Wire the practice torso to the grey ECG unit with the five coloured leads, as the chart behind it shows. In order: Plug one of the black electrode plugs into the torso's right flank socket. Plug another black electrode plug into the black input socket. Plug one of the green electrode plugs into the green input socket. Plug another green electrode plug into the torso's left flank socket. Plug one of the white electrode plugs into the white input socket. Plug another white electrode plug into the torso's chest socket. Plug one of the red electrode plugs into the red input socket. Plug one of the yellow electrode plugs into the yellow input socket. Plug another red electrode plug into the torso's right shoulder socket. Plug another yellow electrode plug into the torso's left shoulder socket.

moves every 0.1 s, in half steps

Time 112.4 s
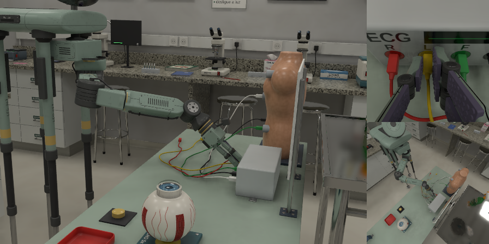C514 R551621583572565476469500405013e419565584

hold
R500502500
hold
hold
hold
hold
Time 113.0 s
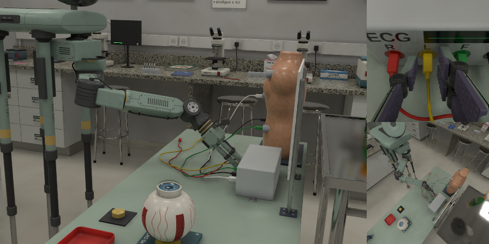C514 R551621583572565477469500405026e419565584

R489494503500500500503
R475486508500500500503
R459478514
R447472524500496502500
R432466530500484502500e435460496
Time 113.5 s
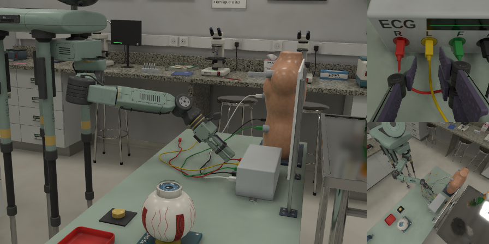C514 R542616587572566478471500404029e411562583

R427464535497472503500e424448499
R431468536497466503500e422442505
R439472538497462503500
R447478538499462504500
R448478541499460504500
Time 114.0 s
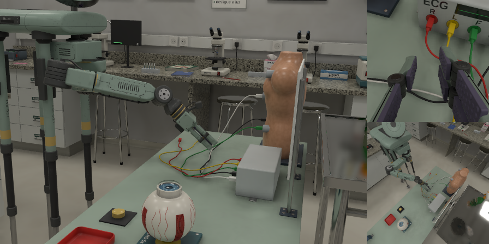C514 R525609597574567499501497400029e393549585

R451482545497460503500
R452484550497460503500
R456488553498462501500
R458490553498462501500
R463494557498460501500
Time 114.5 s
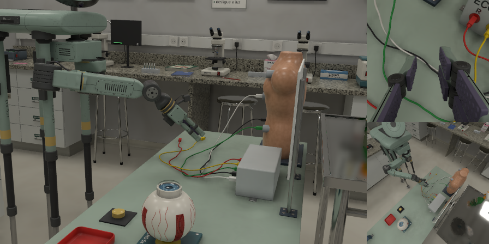C514 R513605610569569521534494406029e382552586

R466496561498460501500
R469500564498460501500
R471502565496460501500
R475504564496460501500
R477506566496460501500
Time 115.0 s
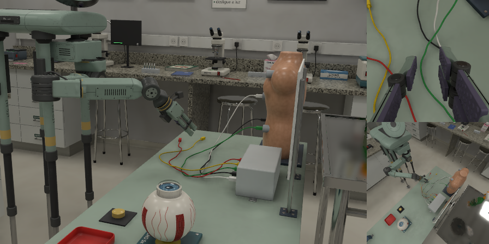C514 R506605626558571541565491424029e381561584

R481508567498462501500
R481510565498462501500
R481512565496462499500
R481512565496462499500
R483514568496462499500
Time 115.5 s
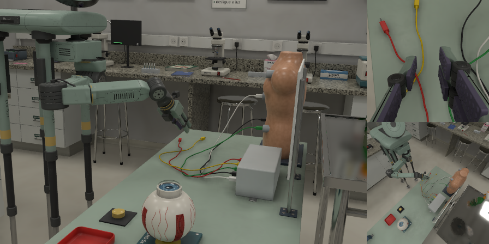C514 R501608644541572555586489451029e388568583

R485514566496462499500
R485518566496462499500
R486520564496462499500
R486524571498462500500
R488528573499464498500
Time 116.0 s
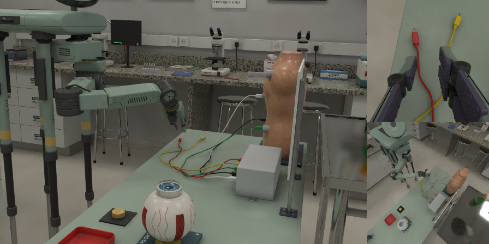C514 R497613662521574564598487483029e402572582

R490532570499474498500
R493530560498484500500
R496524547
R498516531
R498508514
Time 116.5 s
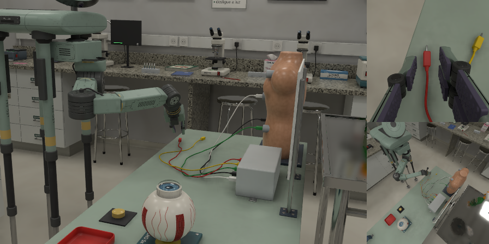C514 R496620674515575565599486494029e412575583

hold
hold
hold
R503508503
R504518507
R505530512500500498500
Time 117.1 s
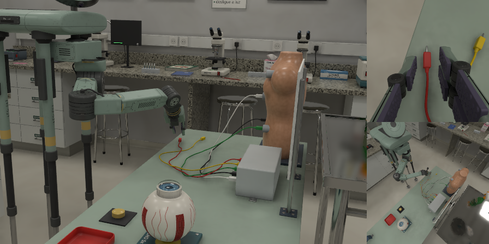C514 R496622675515574565599486493029e413576583

R504536516
R504536516
R505530512
R504520507500498500500
R503510505
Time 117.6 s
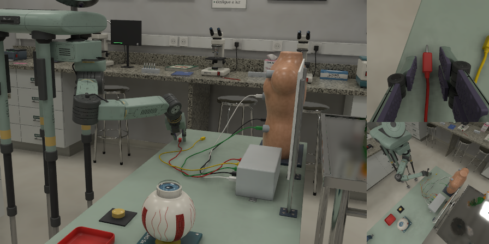C514 R498630678515574565599485494029e416580584

R500504502
hold
R500500500
R500500500500502500471
hold
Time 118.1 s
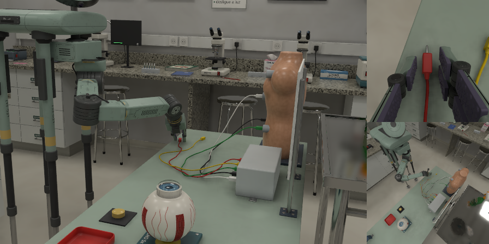C514 R498630678515574565599485494028e416580584

R500500500
hold
hold
hold
hold
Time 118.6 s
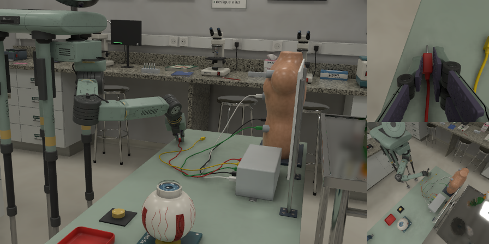C514 R498630679516574565599485493012e416580584

hold
hold
hold
R500488500
R502472500
R506448501500502500500
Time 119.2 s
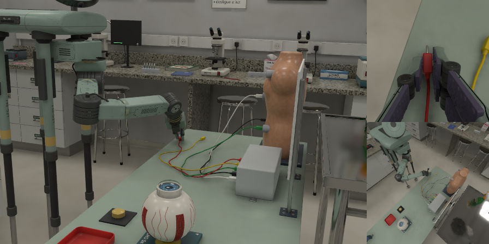C514 R498628678516574565599485493012e416579584

R510430502500506500500
R517418504502516500500
R525412506501528502500
R531416510501536502500
R532422510501540502500
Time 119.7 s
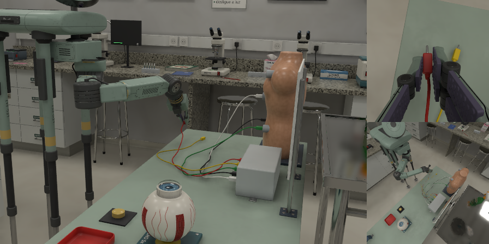C514 R503607680526574561596486475012e418564584

R533428508503540503500e501412511
R535430509503538503500e504410516
R539428510503540503500e509408523
R542430513501540502500e513412528
R543432511501538502500e520436526
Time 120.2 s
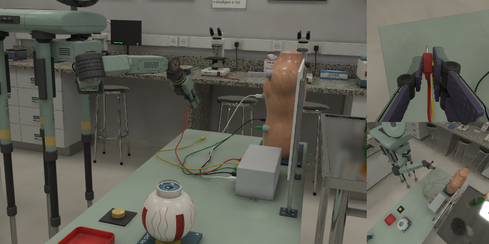C514 R513588682545574550581490443012e420540589

R543434511504538501500e529464522
R547434512504540501500e540478521
R547436512502540500500e549484525
R549436510501540502500e557486529
R549438510504540501500e560490532
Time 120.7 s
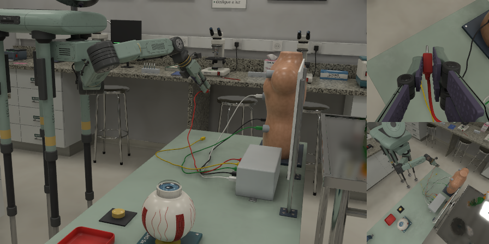C514 R525571685558575533557493418012e431534596

R553438509504540501500e567494536
R556442508502538500500e570496541
R558446507502540500500e573500545
R561448505502540500500e575502552
R564452502502540499500e574506556
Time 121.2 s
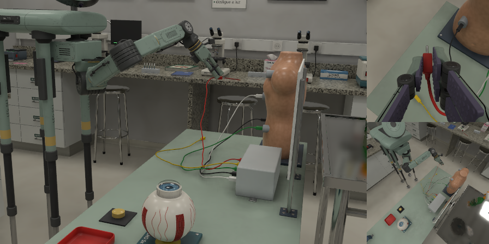C514 R539556687565575514525496403012e450533607

R568456501502540499500e573510560
R571462497502540499500e572512566
R573466496502540500500e563500570
R574474492502540499500e546486570
R577478489502538499500e546492572
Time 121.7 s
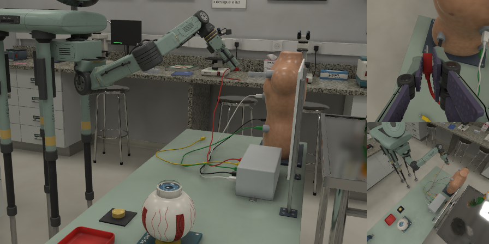C514 R556547686566575494493499400012e467534624

R591484484502534499500e551506577
R598492480500528498500e546506578
R586498479499516498500
R569500480
R547502485
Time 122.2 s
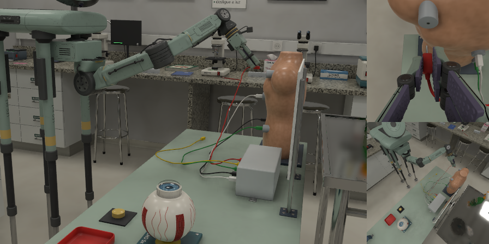C514 R579543681563575480469500405012e477534641

R532504489499500498500
hold
hold
hold
hold
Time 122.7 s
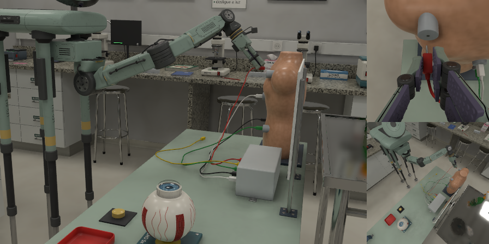C514 R583544680564574479469500405012e478535643

hold
hold
R502500500
hold
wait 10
R505500497502502500500
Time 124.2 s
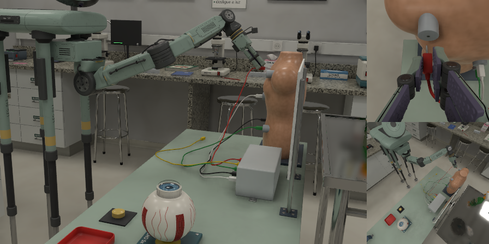C514 R583544680564574479469500405012e478535643

R509500496502504500500
R512502495500504500500
R511500497500504500500
R511500497
R509498496
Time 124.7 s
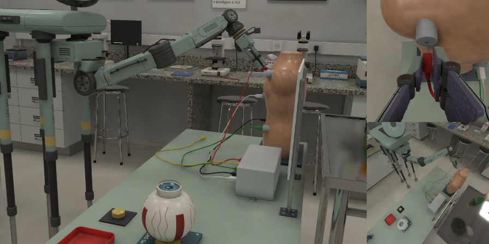C514 R586544679563575478466501406012e479535646

R507500498
R506500500
R506500500
R507500498
hold
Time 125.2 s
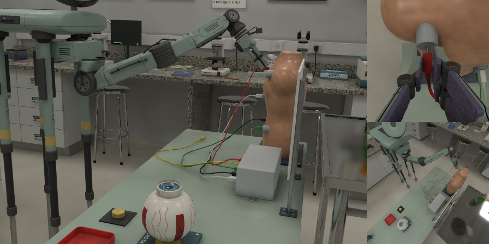C514 R587544678563575478467501406012e479535648

hold
hold
R507502496
R512502495
R514504493
R512504493
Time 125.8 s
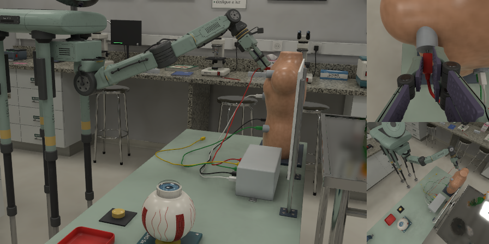C514 R589544678562575479467501406012e480535649

R515506491
R517506492
R517508490
R517508490
hold
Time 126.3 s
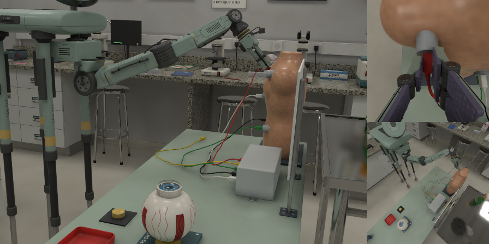C514 R590544678562575479467501406012e480535650

hold
hold
R508504494
R503502497
R500502498
R500500498
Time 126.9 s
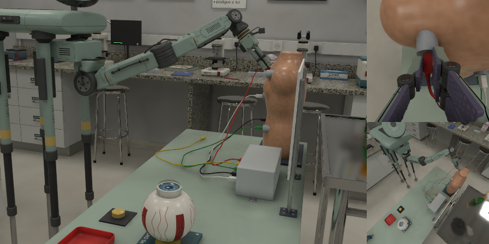C514 R590544678563575479467501406012e480535650

R500500498
hold
hold
R500500498500500500514
R502500499
hold
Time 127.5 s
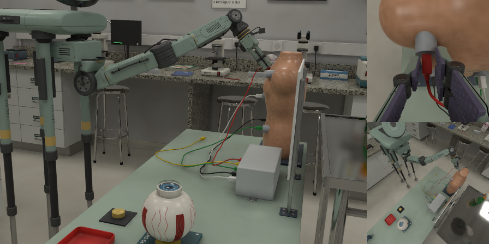C514 R590544677563575479467501406023e480535650

hold
hold
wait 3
R489496503500500500503
R475492508500500500503
R455486513
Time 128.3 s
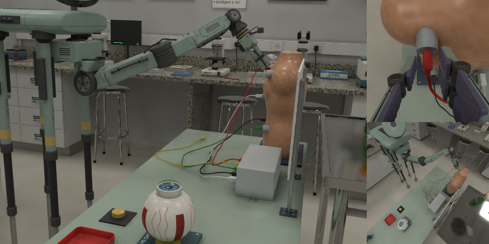C514 R588543678563575479467501406029e479535648

R437484519500498500500
R419486525498488500500
R406490528498478501500
R404500527496470501500e469510428
R404512527496464501500
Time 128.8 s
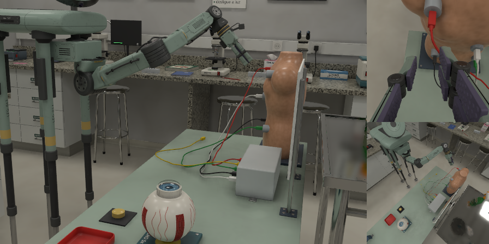C514 R570540684566574484477499403029e472533632

R414530523495462503500
R420546521497462503500
R432564516498462501500
R443576512496462501500
R457586508496462501500
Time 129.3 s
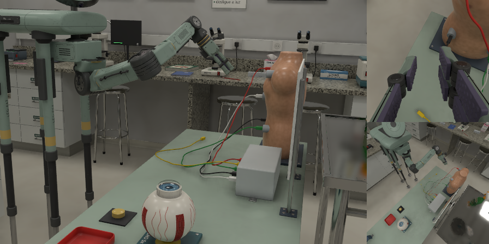C514 R549551690568573503510495401029e464544615

R468592504496462501500
R477594500498462500500
R480598499496462499500
R482594497496462499500
R480596497497462497500
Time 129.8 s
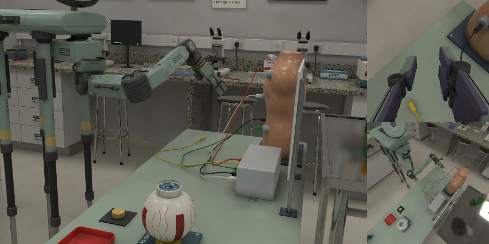C514 R541578690564573525546490412029e457564603

R477594494499462498500e462590472
R473594493499462498500
R469592492499462498500
R463592491497464497500
R456586487497464497500
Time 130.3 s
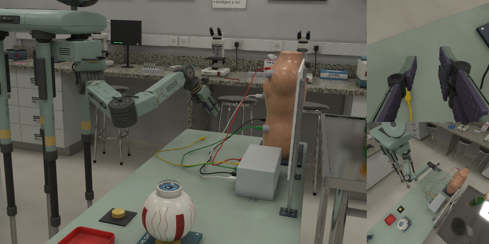C514 R534602688554572543572487432029e445585596

R450586485499466498500
R450572485499476498500
R452556486498488500500
R461536490
R475520494500498502500
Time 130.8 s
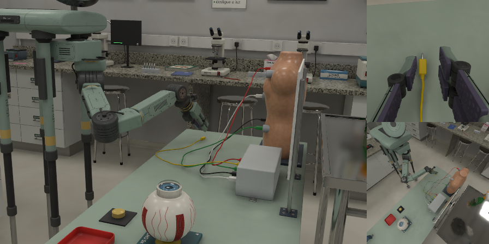C514 R522619685547571551583484446029e430597592

R488510497
hold
R498500500500500500500
hold
R500502500
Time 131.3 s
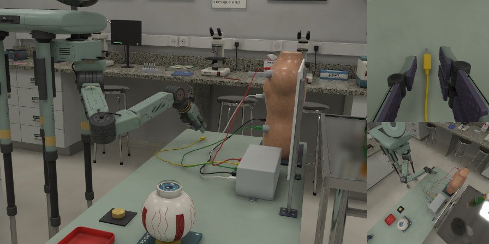C514 R520620685547572552583485446029e428598592

R504508501
R507518504
R508528508
R510536511
R510534509500498500500
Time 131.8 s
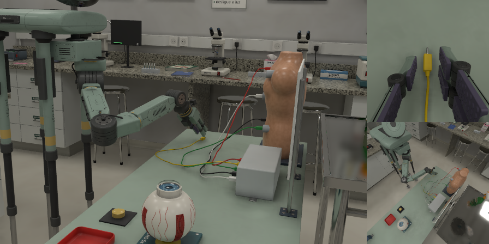C514 R522625686547572552583485446029e429601593

R511528507
R507520504
R503512503
hold
hold
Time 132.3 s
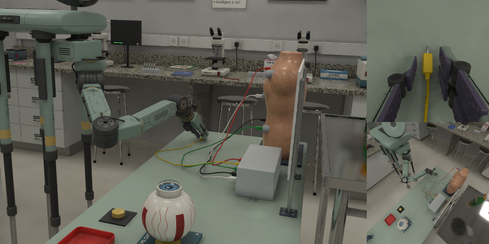C514 R523630687546572552584485447029e430603595

R500500500502500500471
hold
hold
hold
hold
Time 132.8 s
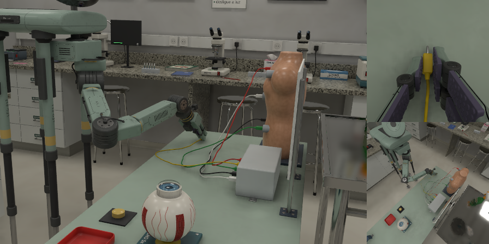C514 R523630687546571553584485447013e430603595

hold
hold
hold
hold
hold
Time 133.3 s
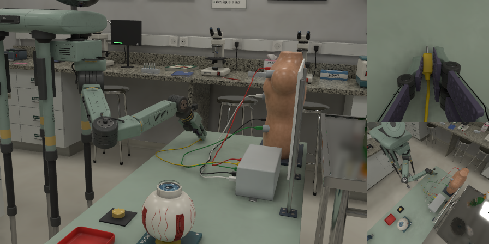C514 R523630687546571553584485447012e430603595

R500488500
R500472498
R501450496500502500500
R502434492500506500500
R504416484500516502500
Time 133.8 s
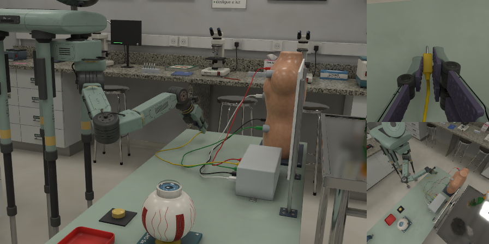C514 R523619686548571551582485444012e431598593

R506402477501526502500
R508398469503534503500
R508404467503536503500
R512406462503538503500
R512412460503538503500
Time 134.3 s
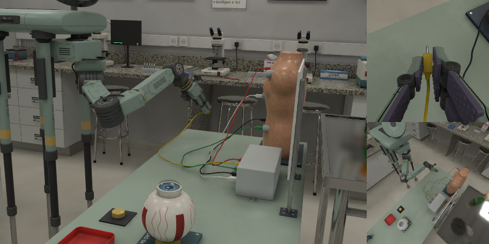C514 R526593677559572536561489421012e434582590

R513410456504538501500
R512410453504538501500
R513412450503538503500
R513416448503538503500e507438504
R520414445502538500500
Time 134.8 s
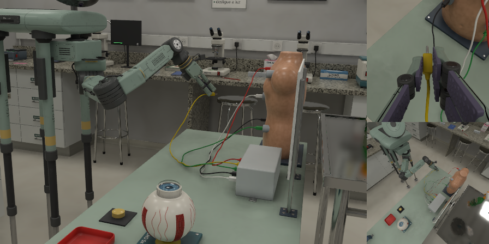C514 R529570664567572517531493405012e436565590

R524418446502538500500
R532422446504538499500
R539428446504538499500
R550432442502540499500
R557442444502538499500
